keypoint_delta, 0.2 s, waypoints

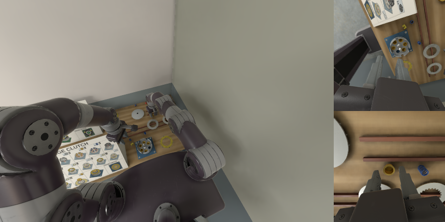R -116 877 573, -1 100 0, 86 1 51, 40. L -228 598 234, 0 100 -1, 21 1 98, 29. Base. Camera 1757, 0 82 57, 100 0 0

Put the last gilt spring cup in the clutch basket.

R500506500499500500499500500 L500500499 B500500500
